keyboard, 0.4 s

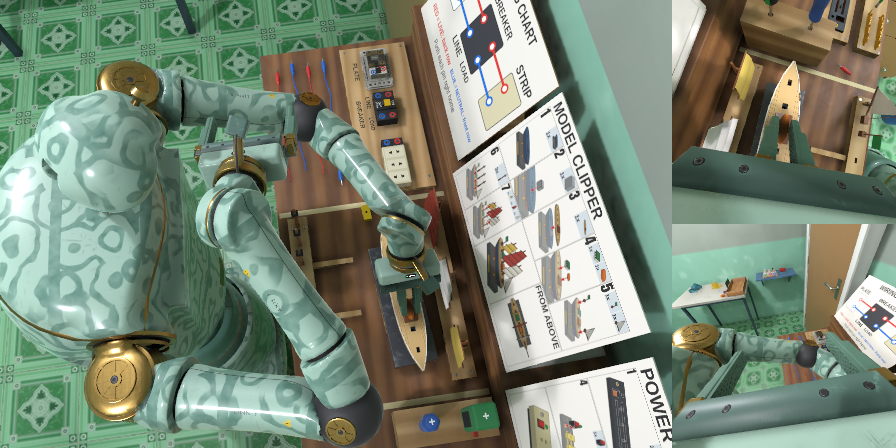R -149 733 455, -2 40 92, 99 -12 7, 110. L 108 1091 257, 10 87 -49, -98 0 -20, 15. Base. Camera 1225, -3 93 37, 100 3 0

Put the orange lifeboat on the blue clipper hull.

L> d1 f5 x2
